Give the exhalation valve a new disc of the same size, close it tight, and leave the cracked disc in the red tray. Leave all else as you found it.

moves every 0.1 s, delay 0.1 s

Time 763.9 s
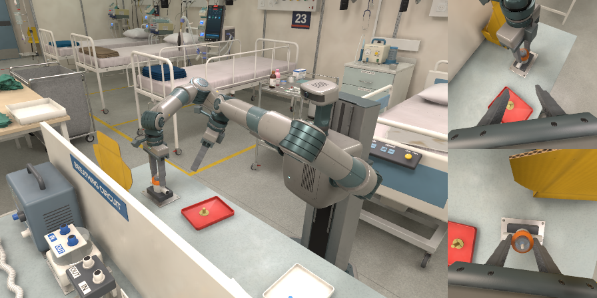C526 R434676523500600500444500583055e472599599 L474649512458590506515500599069e555590441

R502497500500569500500e499502497
R502497500500569500500e499502497
R502497500499568500500e499502498
R502497500499568500500e499501498
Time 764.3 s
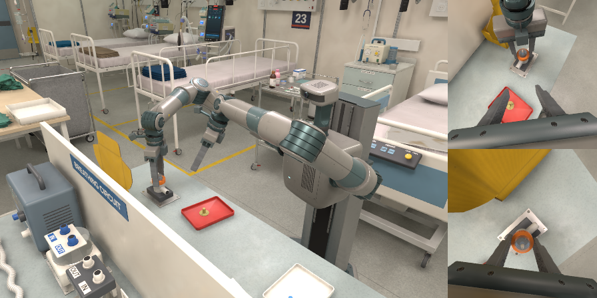C526 R434676523500600500514500599055e472600599 L474649512458590506515500599069e555590441

R502497500499568500500e499501498
R502497500499569500500e498502498
R502497500499569500500e498502498
R502497500500567500500e499502498
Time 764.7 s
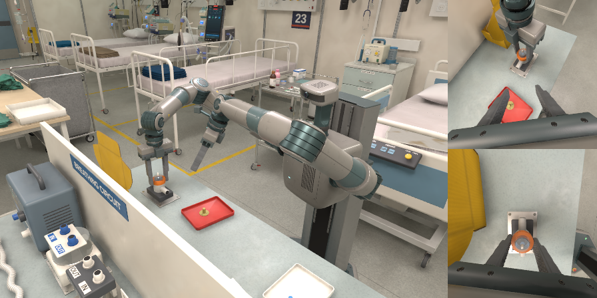C526 R434676523500600500588500548055e472599599 L474649512458590506515500599069e555590441

R502497500500549500500
R502497500500526500510
R502497500500491500500e496506499
R501498500500461501500
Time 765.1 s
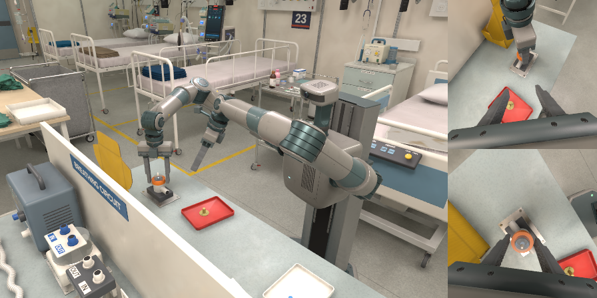C526 R434675523500600500600500498065e473599599 L474649512458590506515500599069e555590441

R500500500500441500500e491517502
R500500500501434500500
R501499500501432500500e491518501
R502499500500431501500
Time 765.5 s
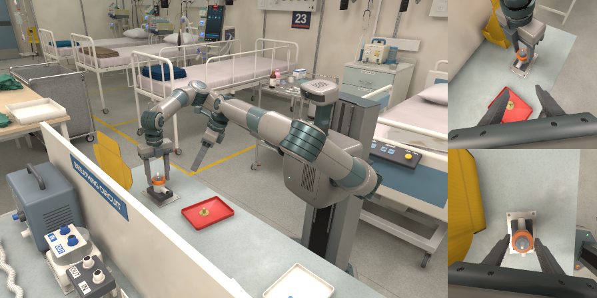C526 R434675523500600500579500561065e470603600 L474649512458590506515500599069e555590441

R502499500500431501500e492517502
R501499500500431500500
R501499500500432500500e493515499
R501499500500432500500
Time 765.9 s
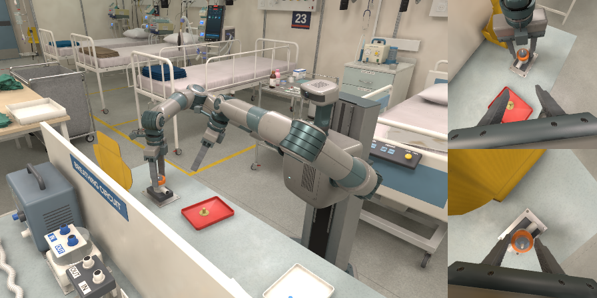C526 R434675523500600500508500600065e468608601 L474649512458590506515500599069e555590441

R502499500500431501500e494514500
R502499500500431501500
R502499500500431500500e494514498
R501499499500432500500
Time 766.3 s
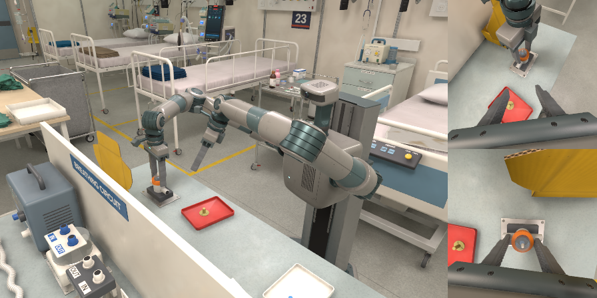C526 R434675523499600500431500573065e466612602 L474649512458590506515500599069e555590441

R501499500500431500500e494513496
R501498500500431501500
R501499500500432501500
R502498499500433501500
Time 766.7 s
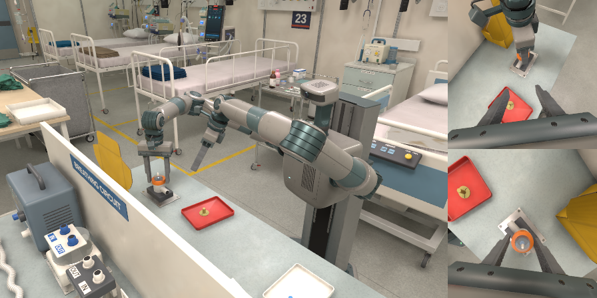C526 R434675523500600499400500498065e465616602 L474649512458590506515500599069e555590441

R502499499501434500500
R501499500501433500500
R501499500501433500500e500499496
R501499500500433500500
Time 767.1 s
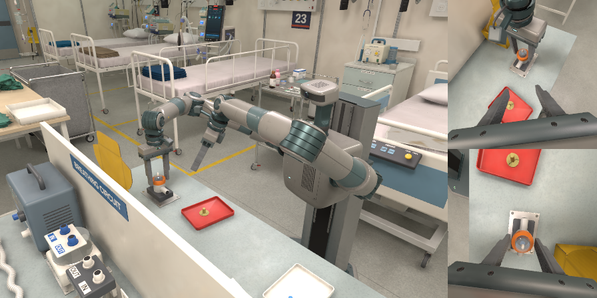C526 R434675523500600500433500426065e465617602 L474649512458590506515500599069e555590441

R501498500500434500500
R502499499500434501500
R501499499500434501500e500499497
R501499500500433501500
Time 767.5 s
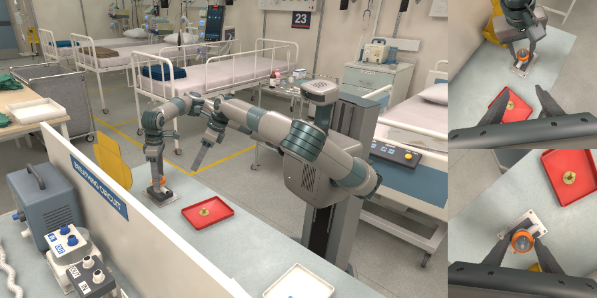C526 R434675523500600500507500400065e465616602 L474649512458590506515500599069e555590441

R501498500501432500500
R502498500501431500500e497509497
R502499500501444500500
R501499500500466500500
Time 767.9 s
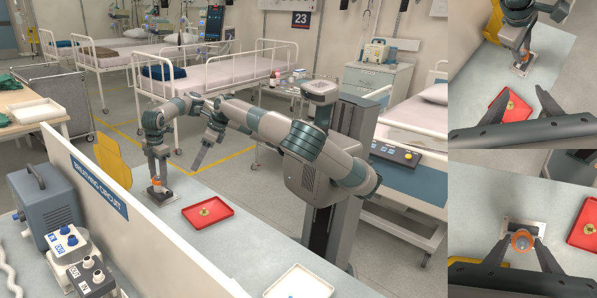C526 R434675523500600500577500437065e465617602 L474649512458590506515500599069e555590441

R501499500
hold
hold
hold
R502499499500521500479e506482497
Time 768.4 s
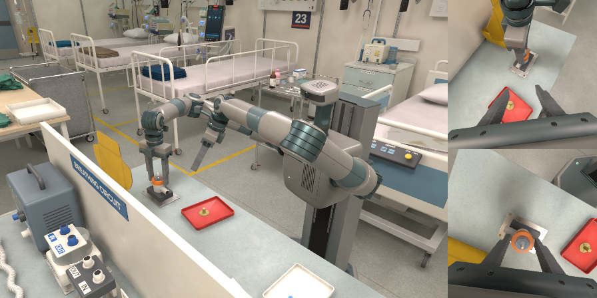C526 R434675523500600500588500453065e464618602 L474649512458590506515500599069e555590441

R502499500500543500500e510472496
R502497500500558501500
R502497500500563500500
R502497500500564500500e505488496
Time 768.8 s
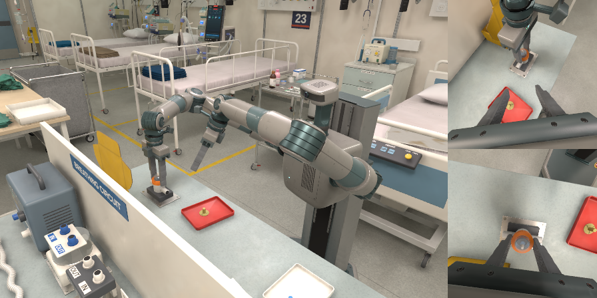C526 R434676523500600500564500423055e467611602 L474649512458590506515500599069e555590441

R502497500500564500500
R502497500500564500500
R502497500500563500500e505490495
R502497500500563500500
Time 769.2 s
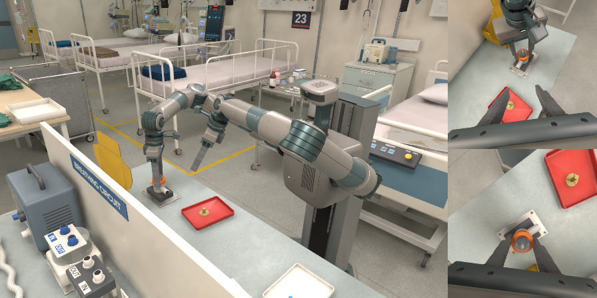C526 R434676523500600500492500400055e469606601 L474649512458590506515500599069e555590441

R502497500500562500500e502496496
R502497500500562500500
R502497500500562500500
R502497500499563500500e505490494
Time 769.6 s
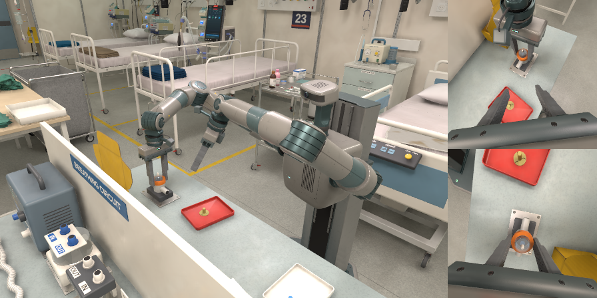C526 R434676523500600500425500433055e470603600 L474649512458590506515500599069e555590441

R502497500499564500500e503493495
R502497500499564500500e501497496
R502497500500564500500e500500497
R502497500500563500500e499502497
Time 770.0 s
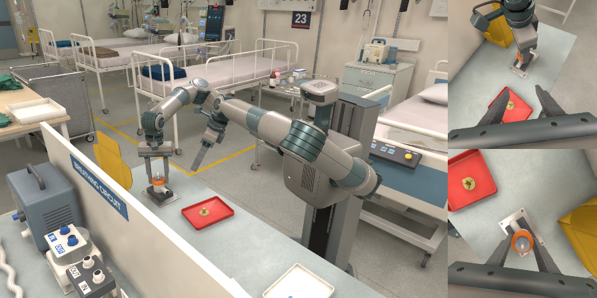C526 R434676523500600500400500504055e472600599 L474649512458590506515500599069e555590441

R502497500500563500500e499502497
R502497500500564500500e499501497
R502497500500564500500e499501497
R502497500499564500500e498502498
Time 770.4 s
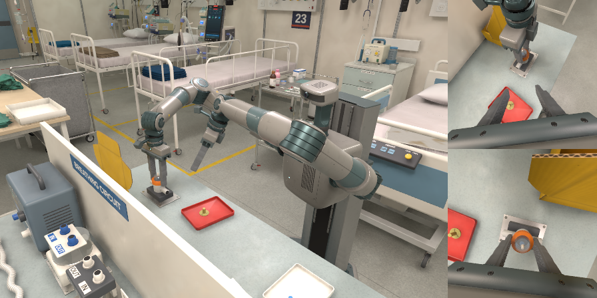C526 R434676523500600500431500572055e472600599 L474649512458590506515500599069e555590441

R502497500499564500500e499501498
R502497500499564500500e499502498
R502497500499562500500e499502498
R502497500499551500500e498503498
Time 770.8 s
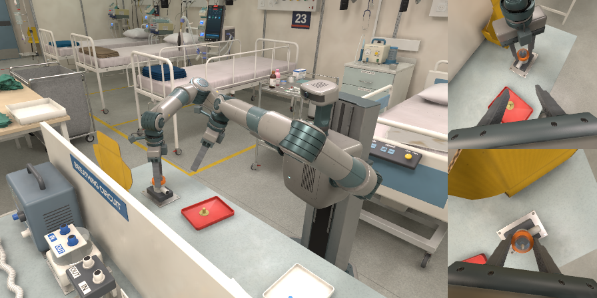C526 R434676523500600500501500600055e472599599 L474649512458590506515500599069e555590441

R502497500499538500500
R502497500499526500500e498502498
R502497500499519500500
R502497500499514500500
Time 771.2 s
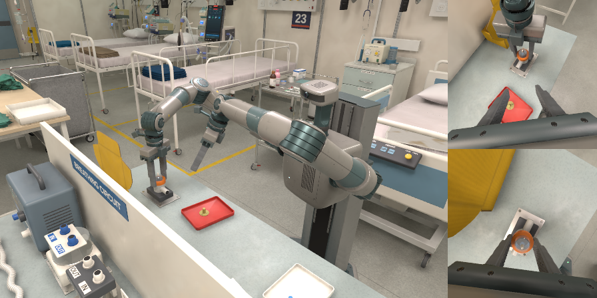C526 R434676523500600500548500588055e472599598 L474649512458590506515500599069e555590441

R502497500499512501500e498503499
R501497500500510501500
R501497500500510501500
R501497500500509501500
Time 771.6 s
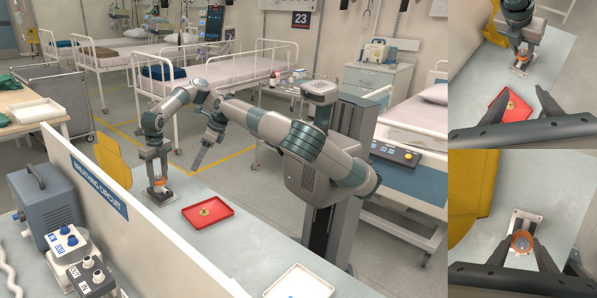C526 R434676523500600500564500576055e472600599 L474649512458590506515500599069e555590441

R502497500500510501500e499502499
R502497500499510501500
R502497500499510500500
R502497500499510500500
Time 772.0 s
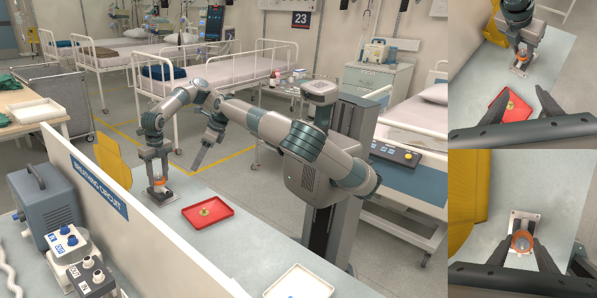C526 R434676523500600500573500569055e472600599 L474649512458590506515500599069e555590441

R502497500500511500500
R502498500500498500500
hold
hold
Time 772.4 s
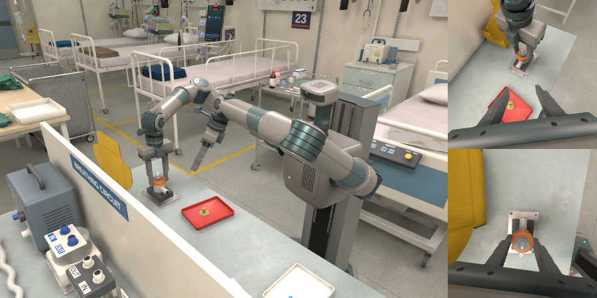C526 R434676523500600500578500562055e473599599 L474649512458590506515500599069e555590441

hold
hold
R501499500500499500521
hold
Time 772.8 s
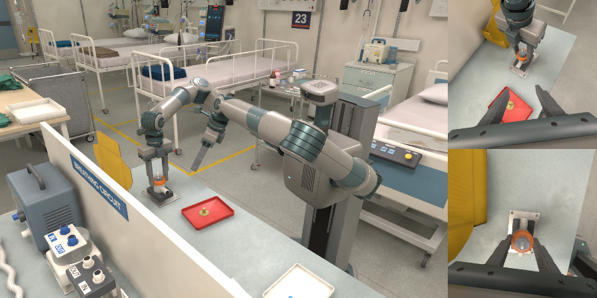C526 R434676523500600500576500566055e473599599 L474649512458590506515500599069e555590441

R501499500
hold
R501496500
R502489500e499502498
R502478500500500501505e500499499
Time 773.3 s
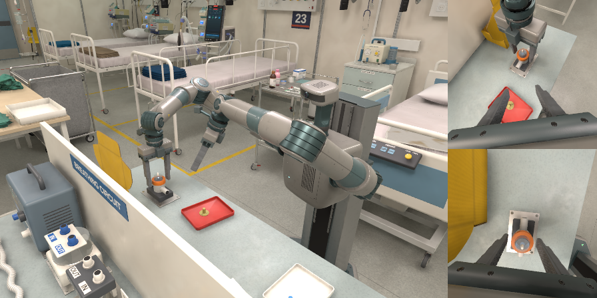C526 R434676523500600500575500566076e472599599 L474649512458590506515500599069e555590441

R501466499499500503500e503494500
R501457501498500505506e507489506
R501454506495500510500
R501458515493500514503
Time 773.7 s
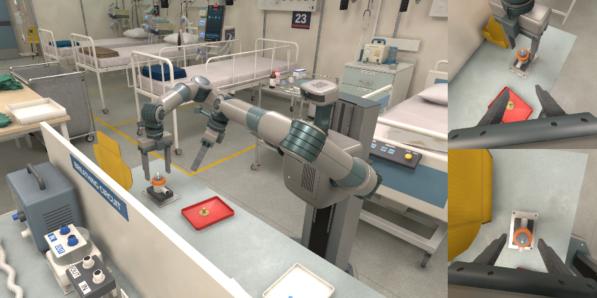C526 R434666523497600498575503566083e474597600 L474649512458590506515500599069e555590441

R502466526491500516500
R504474534491500516503
R505479539491500515500e517503563
R506482538493500513500e516508557
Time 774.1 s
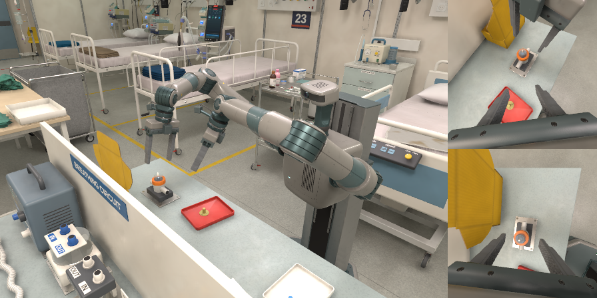C526 R434654530480597489573523565089e481592616 L474649512458590506515500599069e555590441

R506485532495500509500
R505489523498500505500
R504493512499500502500
hold
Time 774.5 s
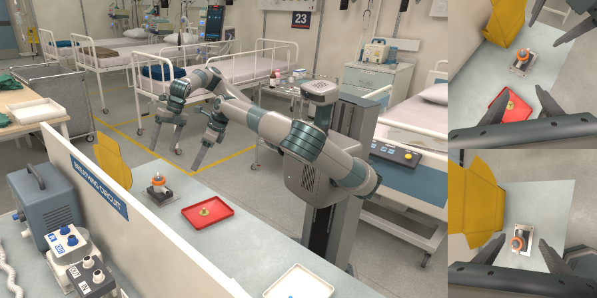C526 R436649542467593482569536563089e486594634 L474649512458590506515500599069e555591441

hold
hold
hold
hold
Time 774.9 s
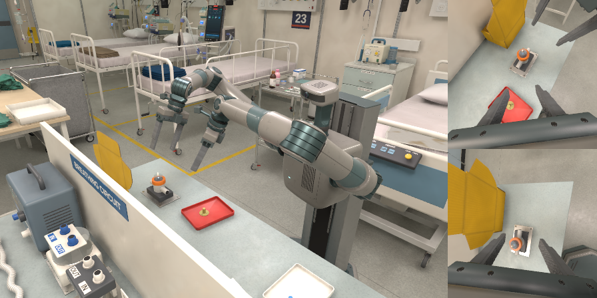C526 R436648543467593482569537563089e487594635 L474649512458590506515500599069e555591441

hold
hold
hold
hold
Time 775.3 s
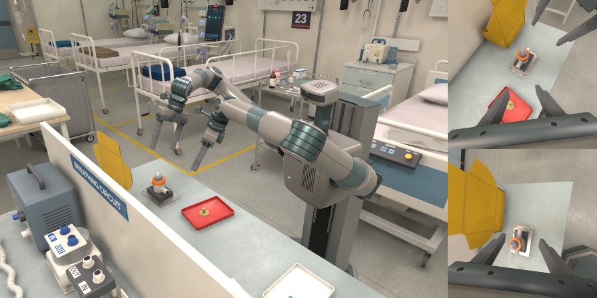C526 R436648543467593482569537563089e487594635 L474649512458590506515500599069e555590441

hold
hold
hold
hold
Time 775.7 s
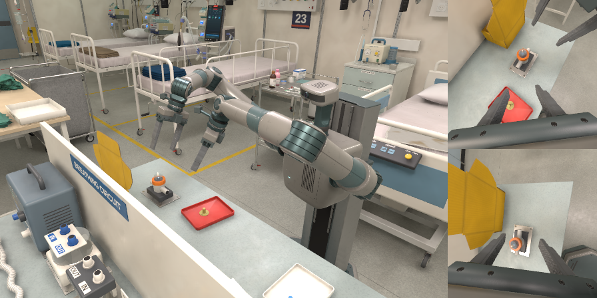C526 R436648543467593482569537563089e487594635 L474649512458590506515500599069e555590441

done
